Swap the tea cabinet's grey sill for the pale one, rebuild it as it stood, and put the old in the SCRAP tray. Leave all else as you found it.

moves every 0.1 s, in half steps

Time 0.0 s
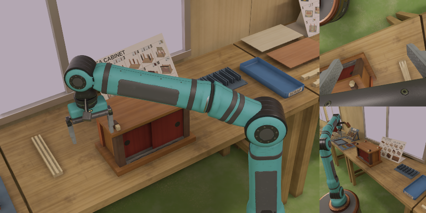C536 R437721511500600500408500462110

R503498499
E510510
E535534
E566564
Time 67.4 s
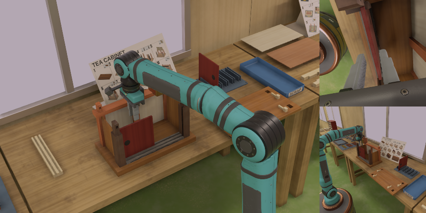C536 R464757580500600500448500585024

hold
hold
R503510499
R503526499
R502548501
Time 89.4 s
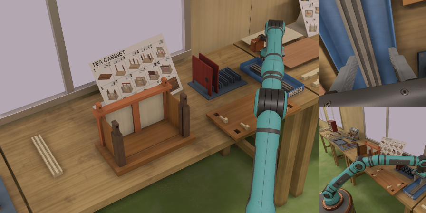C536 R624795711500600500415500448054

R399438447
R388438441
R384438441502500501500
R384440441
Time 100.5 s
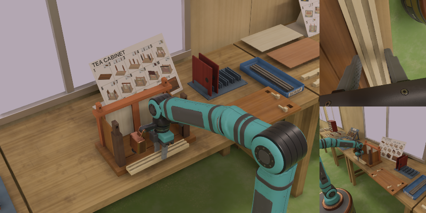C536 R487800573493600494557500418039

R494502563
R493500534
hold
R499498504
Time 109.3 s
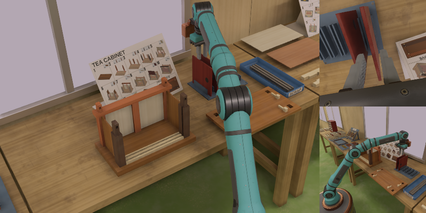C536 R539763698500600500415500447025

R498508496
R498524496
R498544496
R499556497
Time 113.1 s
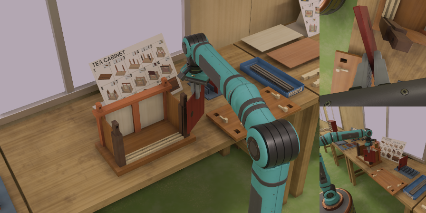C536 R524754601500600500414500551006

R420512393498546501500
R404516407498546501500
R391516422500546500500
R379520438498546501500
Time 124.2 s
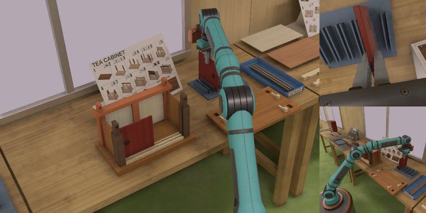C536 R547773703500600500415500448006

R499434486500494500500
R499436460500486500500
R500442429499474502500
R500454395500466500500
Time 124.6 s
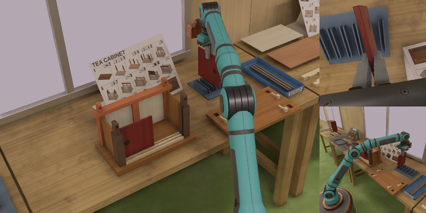C536 R547763696500600500420500439006

R501464375500460500500
R500474364500458500500
R499482361500458500500
R500486361500460500500
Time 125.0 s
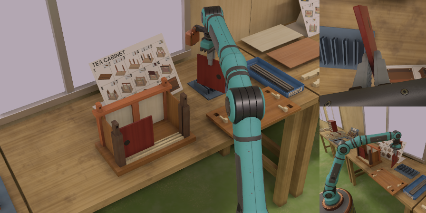C536 R548759673501600500438501422006

R500490361500460500500
R500490360498460501500
R500492359498460501500
R498494359498460501500
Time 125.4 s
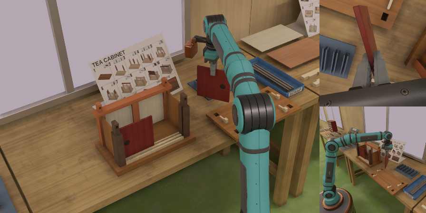C536 R548758653500600500456500410006

R497494359500460500500
R495494359500460500500
R493494358500460500500
R487496360500458500500
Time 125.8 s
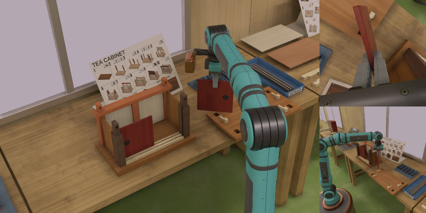C536 R547758626500600501482501402006

R482498363498458500500
R471502365498458500500
R457504369498458500500
R435506379500456500500
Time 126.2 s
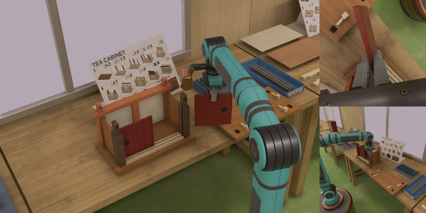C536 R542759603501600501507501400006

R416508392500456500500
R399512409498458500500
R388514421498460502500
R380514436498460501500
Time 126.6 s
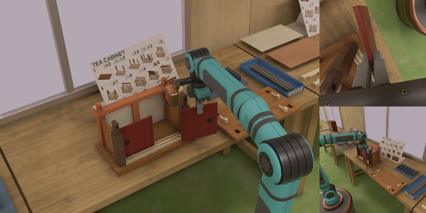C536 R525761587501600500532500405006

R377514445499460502500
R377514464499458502500
R384516485499456502500
R401516512499456502500
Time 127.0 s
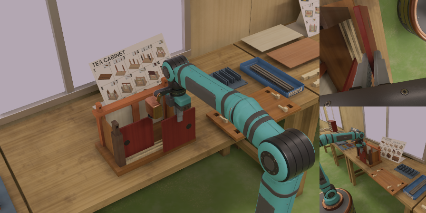C536 R504764582501600500555500417006

R422514532499458502500
R446510538499466502500
R467506535500476500500
R484502521
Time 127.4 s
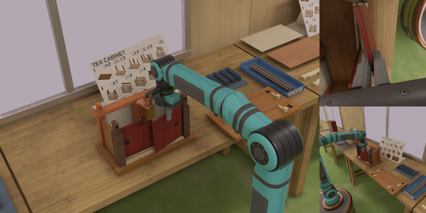C536 R495766588501600500570499429006

R496498510501494501500
hold
hold
hold
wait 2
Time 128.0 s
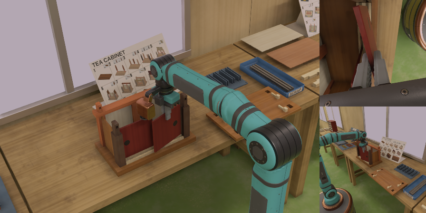C536 R495766589500600500571500430006

R501498499
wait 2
R511500506
R518502510
R520502509500502500500
R513500502
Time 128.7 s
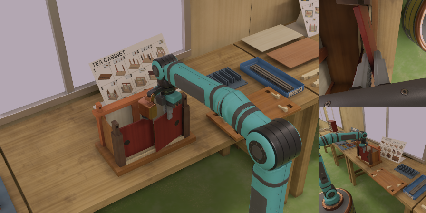C536 R497767590500600500571500430006

R506500497500506500500
R501500499501508499500
R497500508500520500500
R493498516499530501500
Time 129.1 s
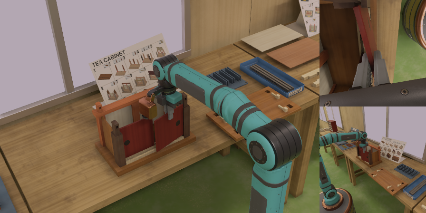C536 R497767590500600500568500426006

R490498520497534503500
R490500518497530503500
R495506511498520503500
R499510504
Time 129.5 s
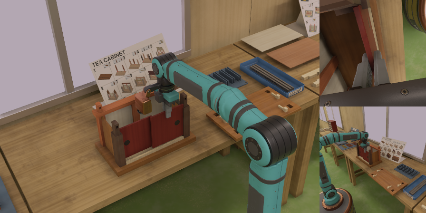C536 R496768593499600499554500416006

R503510499502502501500
R501508498
R503506499502500497500
R503504499502500497500
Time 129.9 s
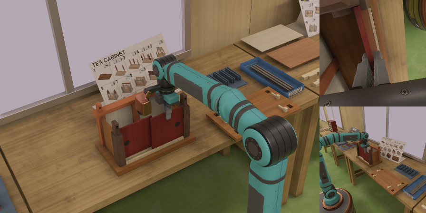C536 R496770594498600499552500415006

R503502499502500497500
hold
hold
R503498499500500500516
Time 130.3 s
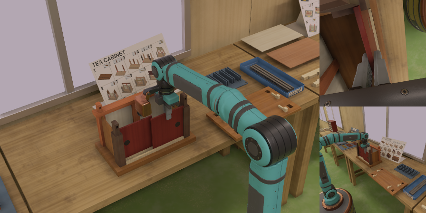C536 R496770594500600500552500415006

hold
hold
R501498498
R501496498
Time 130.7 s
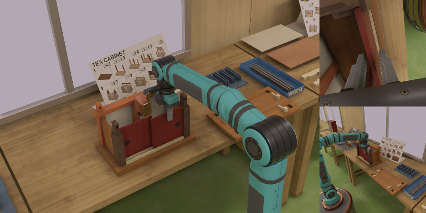C536 R496770594500600500552500415022

R501482498
R501464498
R505446499505500503500
R511436497510500506528
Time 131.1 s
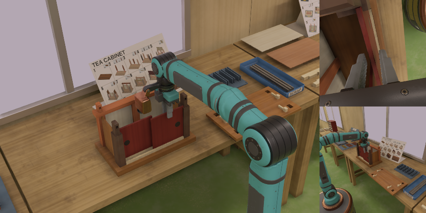C536 R496766594500600501552501415022

R524438496522500511500
R534446495530498516500
R545458495538498518500
R553462497541498521500
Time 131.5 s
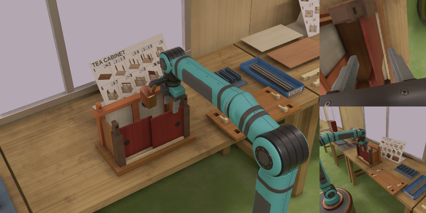C536 R501757594492598516552518416050

R559466496544500520500
R565470498545502519500
R570474497546504517500
R578480497547506515500
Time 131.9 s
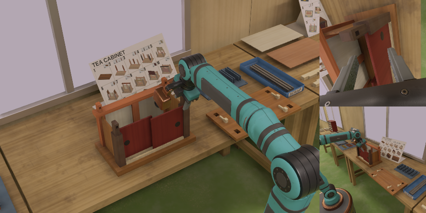C536 R510752593482591537549541423050

R583486496548506514500
R589490497547508511500
R594496498548510509500
R598502499548514507500
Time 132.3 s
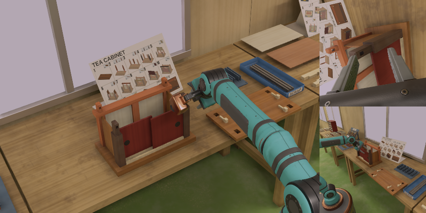C536 R526750593477574564541567438050

R604508498547516504500
R608514500548518500500
R614522502546518497500
R618528503545520495500
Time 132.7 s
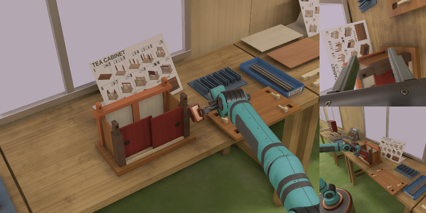C536 R544752594482553583534582455050

R622536505543524493500
R625542505543526489500
R626550510542526487500
R630554514538524485500
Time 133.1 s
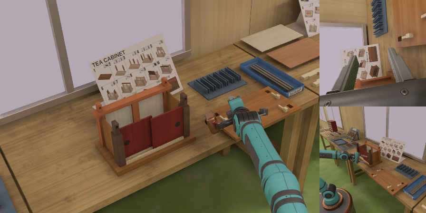C536 R564758595497530595534590473050

R626550519536522484500
R623538528533520485500
R620524544533514486500
R620516557533508490500
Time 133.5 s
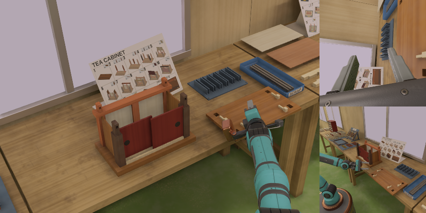C536 R584765599509510599540591487050

R617526563530498495500
R609546561524488499500
R592572551515476506500
R574592537506468514500
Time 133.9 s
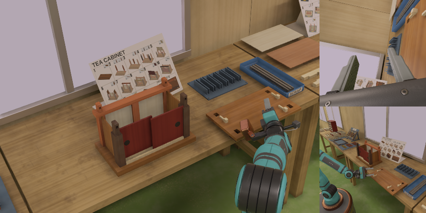C536 R602772610503495600541591503050

R551600522498462522500
R529600510494460525500
R510594500490460527500
R497586497486462527500
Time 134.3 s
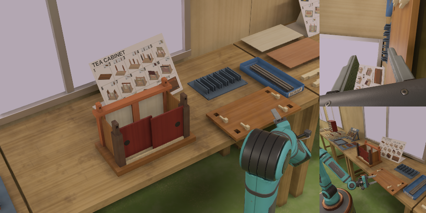C536 R608787613484496599529595509050

R489576496485462527500
R484566498486462527500
R485558501486462525500
R484550502486464522500
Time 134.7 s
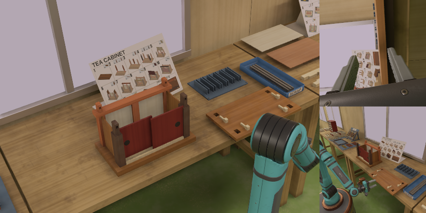C536 R607801612460500592510599505050

R488538503490470517500
R490524502492478512500
R494512500497488507500
hold
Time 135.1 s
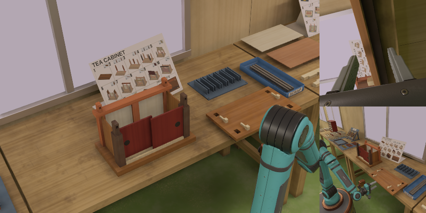C536 R605807613448500585501600500050

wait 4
R498498499
hold
hold
R490496511
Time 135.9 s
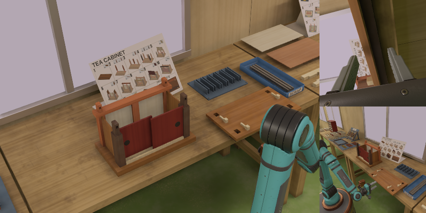C536 R605807613447500585500600500050

R482496524
R470496545
R464498555
R463498550500498500500
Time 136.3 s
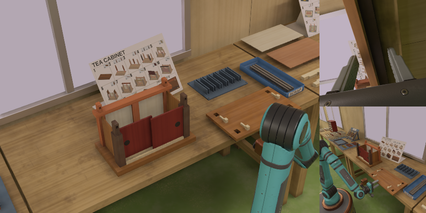C536 R600807621447500585500600500050

R473498538
hold
R494496506
hold
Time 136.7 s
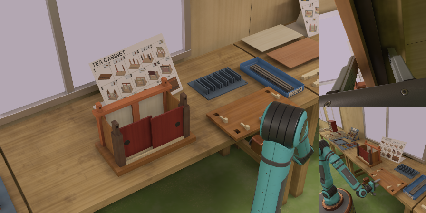C536 R597807625446500584500600500050

R499498498500500500460
R499498498500500500460
R499498498500500500460
hold
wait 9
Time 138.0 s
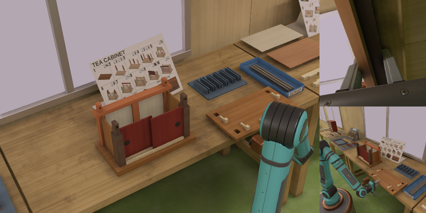C536 R597807625446500584500600500032

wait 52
R499492497502500501500
R499488497503500502500
R499484497505500503500
R499478497507500504500
R498466498
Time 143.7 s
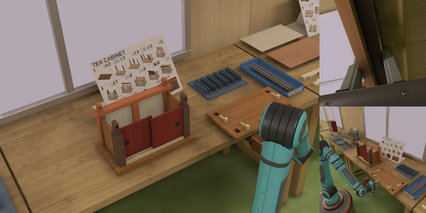C536 R597806625446501584500600499032

R495450498
R484424495
R470400490
R454382488
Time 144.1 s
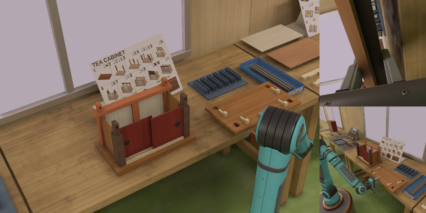C536 R595796624447500585499600499032

R445376486
R439376484
R437376483
R434378481
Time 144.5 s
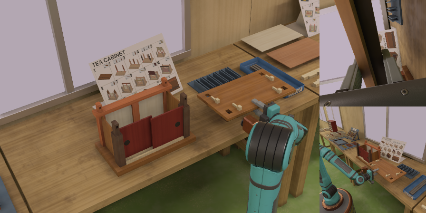C536 R586777622447500585499600499032

R431378481
R426384478
R419390474
R409400469
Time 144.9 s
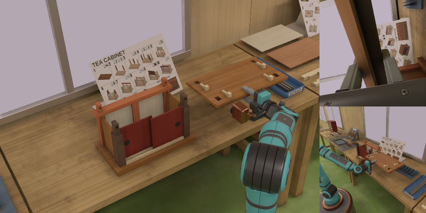C536 R575760620447500585499600499032

R400412465
R391424462
R386436457
R383448454
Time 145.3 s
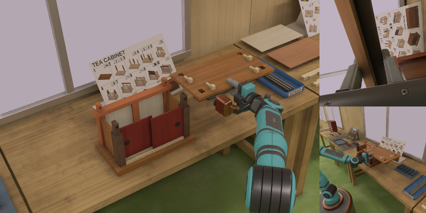C536 R555745614448500585499600499032

R380458451
R378466453
R377472451
R376478452
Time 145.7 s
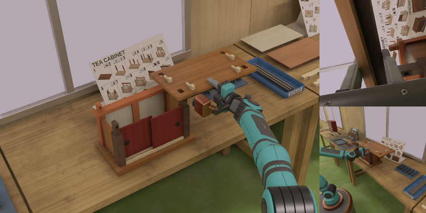C536 R538740607448500585499600500032

R376482450
R377486449506496502500
R380490453
R386496453
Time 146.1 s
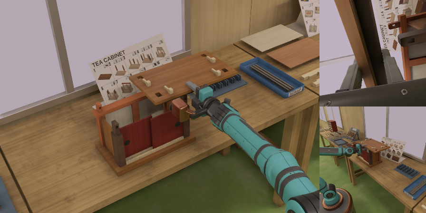C536 R517738599448499586499600500032

R394500459
R400504461
R403508464
R402510464
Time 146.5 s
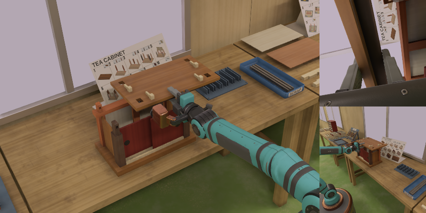C536 R497739592447499585499600500032

R398512462
R395514461
R407512463
R429510471
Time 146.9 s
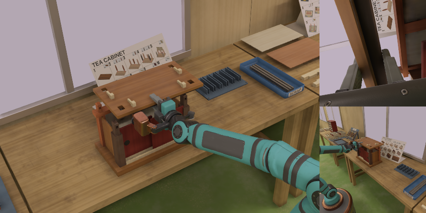C536 R480742586448499585499600500032

R457502480
hold
hold
hold
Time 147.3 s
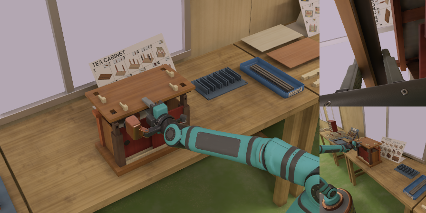C536 R474743584446499584499600500032

hold
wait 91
R500494498
R500496498
R502500498506500500500
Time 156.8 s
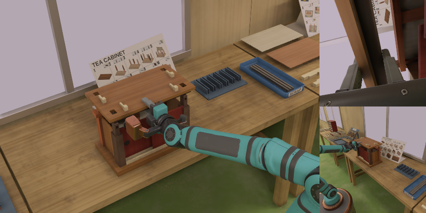C536 R474744584446499584499600500032

R502502496
R502504496506502498500
R501508498
R501514498
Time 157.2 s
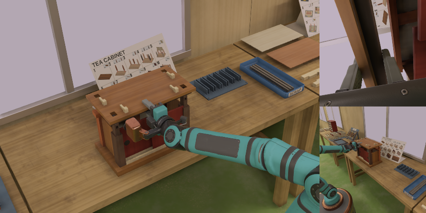C536 R474746584447500585501600500032

R500516498
R500516498
R500508498
hold
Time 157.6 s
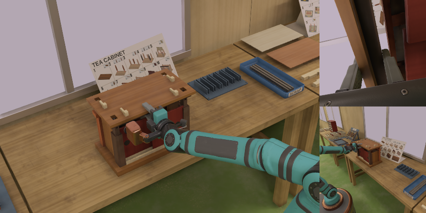C536 R474750584447500585501600500032

hold
hold
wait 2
R502502498
R502510498
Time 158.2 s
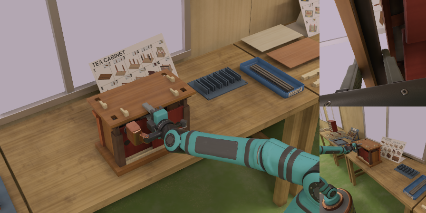C536 R474750584447500585501600500032

R500520498
R500522498
R500524498
R501524496
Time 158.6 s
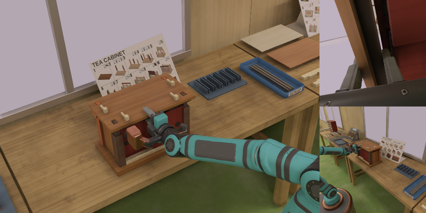C536 R474755584447500585501600500032

R501524498
R500520498
R501514498504500501500
R501508498502500501500
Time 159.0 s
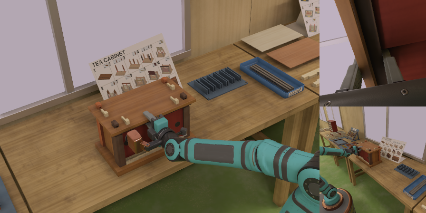C536 R474760584447501585501600500032

R502506498500500500500
R501506497
R501504497499500498500
hold
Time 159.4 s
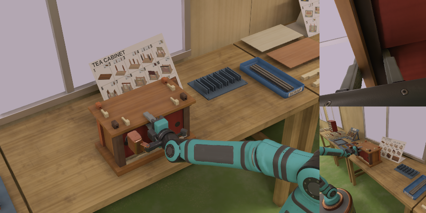C536 R474761584447500585500600500032

hold
hold
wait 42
R502502499499500498516
hold
